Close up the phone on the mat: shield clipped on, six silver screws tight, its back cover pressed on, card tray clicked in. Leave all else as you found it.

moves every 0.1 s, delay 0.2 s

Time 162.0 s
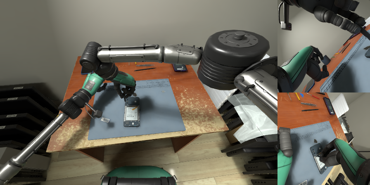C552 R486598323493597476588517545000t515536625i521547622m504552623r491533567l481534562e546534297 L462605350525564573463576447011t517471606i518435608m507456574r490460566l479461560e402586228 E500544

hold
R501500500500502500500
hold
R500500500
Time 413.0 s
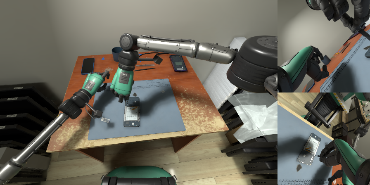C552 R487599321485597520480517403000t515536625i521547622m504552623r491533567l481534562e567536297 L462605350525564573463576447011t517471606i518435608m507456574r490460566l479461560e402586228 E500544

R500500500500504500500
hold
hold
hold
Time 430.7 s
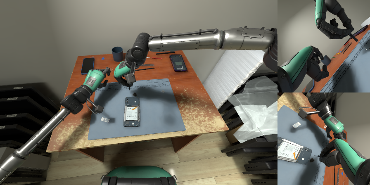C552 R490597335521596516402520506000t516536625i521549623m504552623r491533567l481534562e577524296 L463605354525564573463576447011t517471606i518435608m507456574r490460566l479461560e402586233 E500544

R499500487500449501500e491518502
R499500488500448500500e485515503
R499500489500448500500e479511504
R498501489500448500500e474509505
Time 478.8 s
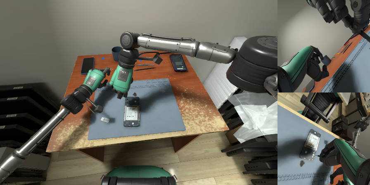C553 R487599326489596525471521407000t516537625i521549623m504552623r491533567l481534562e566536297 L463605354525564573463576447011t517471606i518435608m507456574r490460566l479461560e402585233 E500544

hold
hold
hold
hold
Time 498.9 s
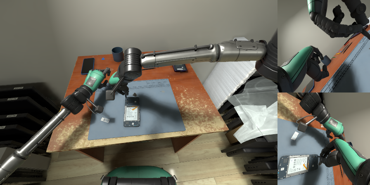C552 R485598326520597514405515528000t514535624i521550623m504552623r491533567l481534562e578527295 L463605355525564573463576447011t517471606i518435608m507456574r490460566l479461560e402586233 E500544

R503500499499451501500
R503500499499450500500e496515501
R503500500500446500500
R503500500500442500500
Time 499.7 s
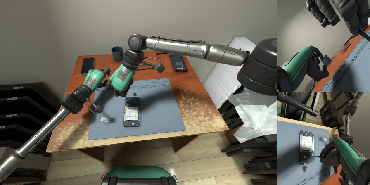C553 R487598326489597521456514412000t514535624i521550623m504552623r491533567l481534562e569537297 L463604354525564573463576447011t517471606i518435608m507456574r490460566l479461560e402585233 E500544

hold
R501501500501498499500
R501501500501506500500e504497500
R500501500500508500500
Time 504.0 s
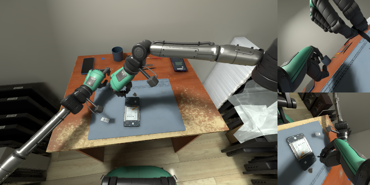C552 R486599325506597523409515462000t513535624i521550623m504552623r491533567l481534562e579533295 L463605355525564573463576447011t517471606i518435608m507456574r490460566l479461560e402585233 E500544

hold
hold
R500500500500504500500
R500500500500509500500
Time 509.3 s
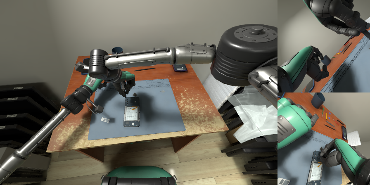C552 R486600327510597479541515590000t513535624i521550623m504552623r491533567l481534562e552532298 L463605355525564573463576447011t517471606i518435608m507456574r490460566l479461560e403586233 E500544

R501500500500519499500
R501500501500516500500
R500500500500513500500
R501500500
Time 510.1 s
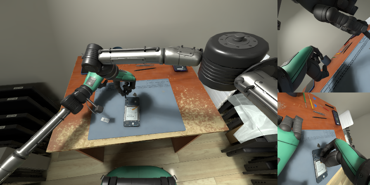C552 R486599327503597476571515569000t513535624i521550623m504552623r491533567l481534562e547534298 L463605355525564573463576447011t517471606i518435608m507456574r490460566l479461560e402586233 E500544

hold
R500500500500504500500
R501500500500509500500
R501501500500514500500
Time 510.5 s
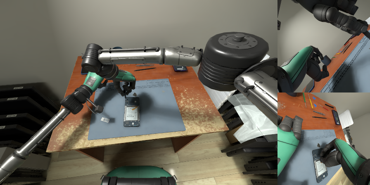C552 R486599327502597476572515568000t513535624i521550623m504552623r491533567l481534562e547534298 L463605355525564573463576447011t517471606i518435608m507456574r490460566l479461560e402586233 E500544

R501501500500518500500
R501500499500519500500
R501500500500519500500e493502498
R501500500499517500500
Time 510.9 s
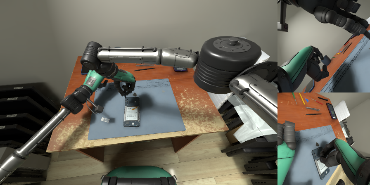C552 R486599327497597477585515550000t513535624i521550623m504552623r491533567l481534562e545536297 L463605355525564573463576447011t517471606i518435608m507456574r490460566l479461560e402586233 E500544

R501500500499513500500
R501501499500507500500
R500500500
hold
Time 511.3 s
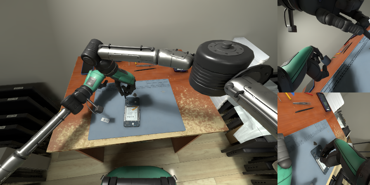C552 R486600327492597477593515534000t513535624i521550623m504552623r491533567l481534562e543537297 L463605355525564573463576447011t517471606i518435608m507456574r490460566l479461560e403586233 E500544

R500500500500500500500
hold
R500499500500501499500
R500498501
R500497501500499498500
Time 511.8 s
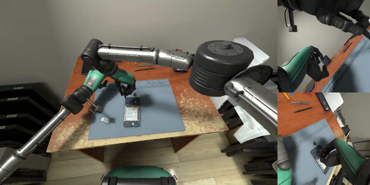C552 R486600327492597477593515533000t513535624i521550623m504552623r491533567l481534562e543537296 L463605355525564573463576447011t517471606i518435608m507456574r490460566l479461560e403586233 E500544

R500497500500495499500
R499498500500487500500
R499498500500476500500
R498499500500463500500
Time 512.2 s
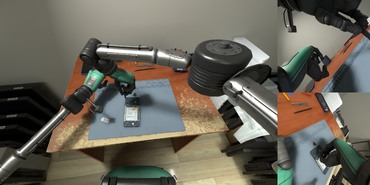C552 R486599328496597477591514540001t514535624i521550623m504552623r491533567l481534562e543537296 L463605355525564573463576447011t517471606i518435608m507456574r490460566l479461560e403586233 E500544

R497499499500451500500e521485505
R497499499501444501500
R497500498501442500500e531483504
R498500497500441500500
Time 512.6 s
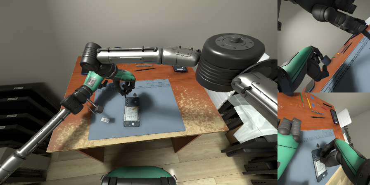C552 R486599328508597478559514580001t514535624i521550623m504552623r491533567l481534562e550532298 L463605355525564573463576447011t517471606i518435608m507456574r490460566l479461560e402586233 E500544

R499500497500441500500e538487499
R500499497500441501500
R500499496500441501500e539491495
R500500496500441501500e537495494
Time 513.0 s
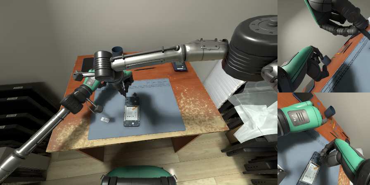C553 R486598327522597490482514597001t514535624i521550623m504552623r491533567l481534562e564526298 L463604354525564573463576447011t517471606i518435608m507456574r490460566l479461560e403585233 E500544

R501500497500441501500e533496493
R501500498500444501500e527495493
R502499498500449501500e517494495
R502499499500454501500
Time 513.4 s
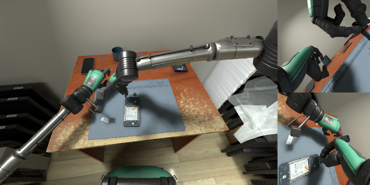C552 R485598326522597509416514552001t514535624i521550623m504552623r491533567l481534562e577524296 L463605355525564573463576447011t517471606i518435608m507456574r490460566l479461560e402585233 E500544

R502499500500455501500
R502500500499455500500
R503500500500453500500
R503500500500449500500
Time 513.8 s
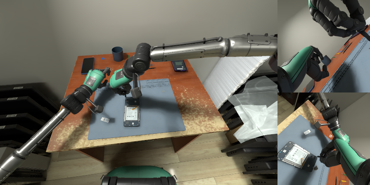C552 R486598325511597521401513491001t514535624i521550623m504552623r491533567l481534562e580527295 L463605355525564573463576447011t517471606i518435608m507456574r490460566l479461560e402585233 E500544

R503501500500445500500
R503501500500442500500
R502500501500443501500e464508506
R502499502500451500500
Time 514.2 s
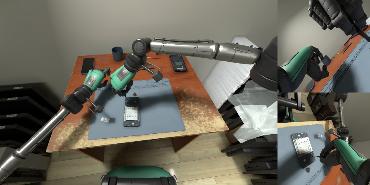C552 R486598326495597523432514428001t514535624i521550623m504552623r491533567l481534562e573536296 L462605354525564573463576447011t517471606i518435608m507456574r490460566l479461560e402585233 E500544

R501499502500464500500
R501501501
R501501500501498499500
R501501500501506499500
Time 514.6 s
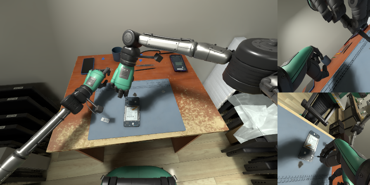C552 R487598326482597515484512402001t514535624i521550623m504552623r491533567l481534562e562537297 L463605355525564573463576447011t517471606i518435608m507456574r490460566l479461560e403586233 E500544

R500501500500508499500
R499501500500507500500
R499501499500506500500
hold
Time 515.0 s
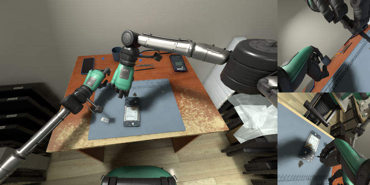C552 R487599326484597517478513403001t514535624i521550623m504552623r491533567l481534562e564537297 L463605355525564573463576447011t517471606i518435608m507456574r490460566l479461560e402586233 E500544

hold
R500499500500502500500
R500499500500503500500
R500499499500503500500
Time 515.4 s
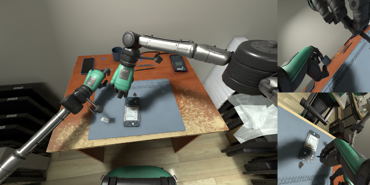C552 R487599326485597517474513404001t514535624i521550623m504552623r491533567l481534562e565538297 L463605355525564573463576447011t517471606i518435608m507456574r490460566l479461560e402586233 E500544

R500500499
hold
R500501500
hold
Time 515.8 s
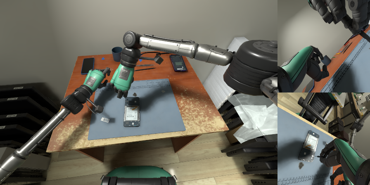C552 R487599326485597518471513405001t514535624i521550623m504552623r491533567l481534562e565538297 L463605355525564573463576447011t517471606i518435608m507456574r490460566l479461560e402586233 E500544

hold
hold
hold
R500499500
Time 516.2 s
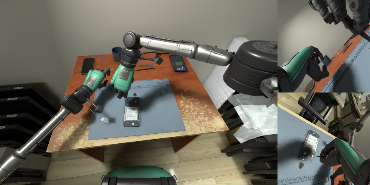C552 R487599326485597518471513405001t514535624i521550623m504552623r491533567l481534562e565538297 L463605355525564573463576447011t517471606i518435608m507456574r490460566l479461560e402586233 E500544

hold
R500498500500502500500e501495501
R500499500500503500500
R500499500500503500500
hold
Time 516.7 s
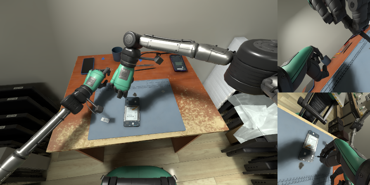C552 R487599326486597518469513406001t514535624i521550623m504552623r491533567l481534562e566536297 L463605355525564573463576447011t517471606i518435608m507456574r490460566l479461560e402586233 E500544

R500501500
hold
hold
hold
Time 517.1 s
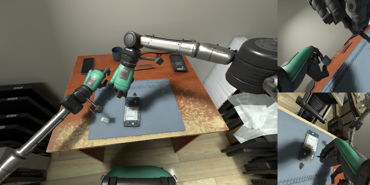C552 R487599326486597518468513406001t513535624i521550623m504552623r491533567l481534562e566537297 L463605355525564573463576447011t517471606i518435608m507456574r490460566l479461560e402585233 E500544

R500499499
hold
R500499500500502500500
R500499500500503500500
R500499500500503500500
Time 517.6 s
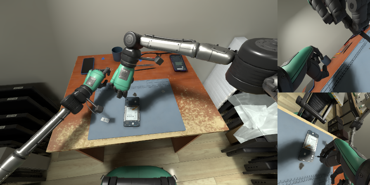C552 R487599326486597518467513407001t514535624i521550623m504552623r491533567l481534562e566537297 L463605355525564573463576447011t517471606i518435608m507456574r490460566l479461560e402585233 E500544

R500500500
hold
R500501500
hold
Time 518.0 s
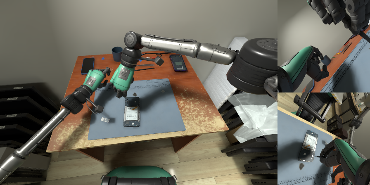C552 R487599326486597519464513407001t514535624i521550623m504552623r491533567l481534562e567537297 L463605355525564573463576447011t517471606i518435608m507456574r490460566l479461560e402585233 E500544

hold
hold
hold
R500499499500501500500
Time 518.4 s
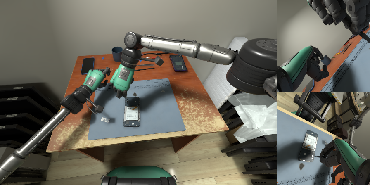C552 R486599326486597519464513407001t513535624i521550623m504552623r491533567l481534562e567537297 L463605355525564573463576447011t517471606i518435608m507456574r490460566l479461560e402585233 E500544

R500498499500502500500
R501499500500503500500
hold
R500500500500502500500
R499500499
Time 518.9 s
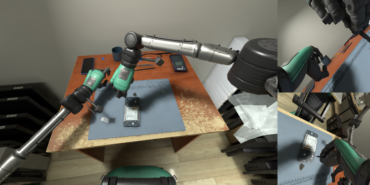C552 R487599326487597519462513409001t514535624i521550623m504552623r491533567l481534562e568537297 L463605354525564573463576447011t517471606i518435608m507456574r490460566l479461560e402585233 E500544

hold
R500501500
hold
R500500500
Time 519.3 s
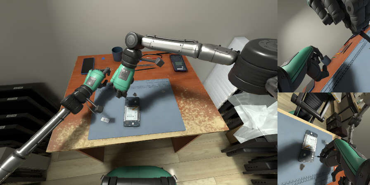C552 R487599326487597519461513409001t514535624i521550623m504552623r491533567l481534562e568537297 L463605355525564573463576447011t517471606i518435608m507456574r490460566l479461560e402585233 E500544

hold
hold
R500499500
hold
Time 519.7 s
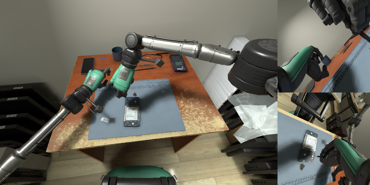C552 R487599326487597519461513409001t513535624i521550623m504552623r491533567l481534562e568537297 L463605355525564573463576447011t517471606i518435608m507456574r490460566l479461560e402585233 E500544

R500498500500501500500
R500499499500503500500
hold
R500500500500502500500
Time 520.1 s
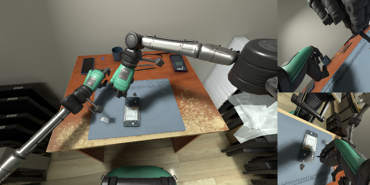C552 R487599326488597519459513410001t514535624i521550623m504552623r491533567l481534562e568537297 L463605355525564573463576447011t517471606i518435608m507456574r490460566l479461560e402585233 E500544

R500501500
hold
hold
hold
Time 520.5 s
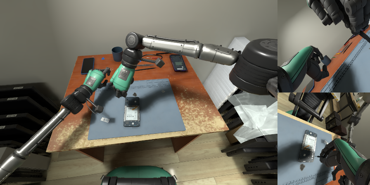C552 R487599326488597520458513410001t513535624i521550623m504552623r491533567l481534562e568537297 L463605355525564573463576447011t517471606i518435608m507456574r490460566l479461560e402585233 E500544

hold
R500501500
hold
R501501500
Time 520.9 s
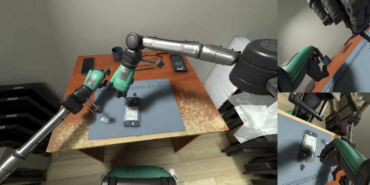C552 R487599326488597520458513410001t513535624i521550623m504552623r491533567l481534562e568537297 L463605355525564573463576447011t517471606i518435608m507456574r490460566l479461560e402585233 E500544

R501500500500504500500
R500500500500508500500
R499500500500512500500
R499501500500515500500
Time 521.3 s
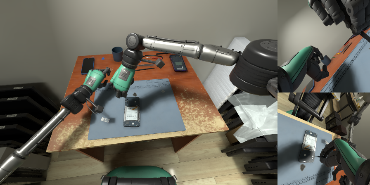C552 R487599326489597520455513412000t513535624i521550623m504552623r491533567l481534562e570537297 L463605355525564573463576447011t517471606i518435608m507456574r490460566l479461560e402585233 E500544

R500501500500517500500e511496498
R500500499500517500500
R499500499500516500500
R499500499500516500500
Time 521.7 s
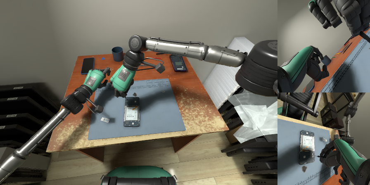C552 R487599326494597522435513425000t513535624i521550623m504552623r491533567l481534562e574536296 L463605355525564573463576447011t517471606i518435608m507456574r490460566l479461560e403585233 E500544

R499500500500517500500
R499500500500517500500
R499500500500517500500
R499500499500516500500e506491499
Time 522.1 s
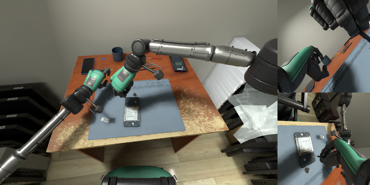C552 R486600326499597523421513440000t513535624i521550623m504552623r491533567l481534562e577535295 L463605355525564573463576447011t517471606i518435608m507456574r490460566l479461560e403586233 E500544

R499500500500516500500
R499500500500517500500
R499500500500517500500
R499499500500516500500
